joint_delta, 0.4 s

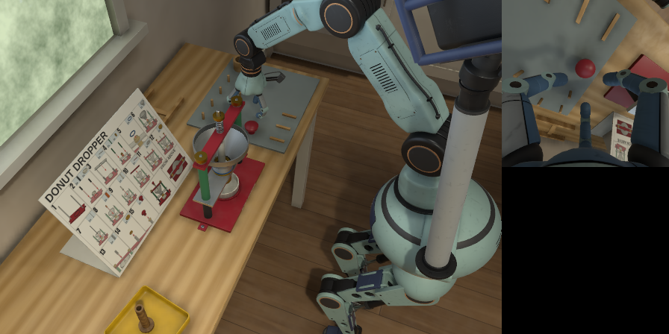R joints 16 31 94 4 47 -109, 491 -147 102, 0 1 -100, 1 100 1, 58, tips 0 -37 138, 32 18 138, -32 19 138. Torso joints 229. Base. Camera 86 862 1120, 24 -60 -77, -93 -37 0

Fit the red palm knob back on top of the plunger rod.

R498545509504443497501t500500500i500500500m500500500
